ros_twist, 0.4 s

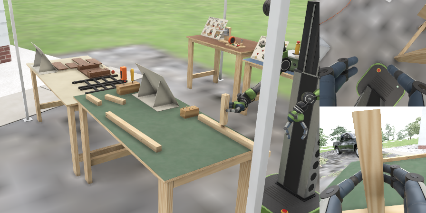R 458 -192 957, 100 -2 0, -2 -100 0, 29, tips 0 -23 144, 12 23 146, -12 23 146. L 240 186 873, 23 36 -90, 56 -81 -18, 59, tips 0 38 145, 12 -38 147, -12 -38 146. Base. Camera 1876 1337 1815, -48 -79 -38, -85 52 0

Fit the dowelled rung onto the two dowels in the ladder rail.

right_twist: {linear: {x: 0.000, y: 0.000, z: -0.026}, angular: {x: 0.00, y: 0.00, z: 0.00}}
right_gripper: {position: 0.014}
right_thumb: {thumb_x: 0.000, thumb_y: 0.000, thumb_z: 0.000}
right_index: {index_x: 0.000, index_y: 0.000, index_z: 0.000}
right_middle: {middle_x: 0.000, middle_y: 0.000, middle_z: 0.000}
left_twist: {linear: {x: 0.000, y: 0.000, z: 0.000}, angular: {x: 0.00, y: 0.00, z: 0.00}}
left_gripper: {position: 0.060}
left_thumb: {thumb_x: 0.000, thumb_y: 0.000, thumb_z: 0.000}
left_index: {index_x: 0.000, index_y: 0.000, index_z: 0.000}
left_middle: {middle_x: 0.000, middle_y: 0.000, middle_z: 0.000}
cmd_vel: {linear: {x: 0.000, y: 0.000}, angular: {z: 0.000}}
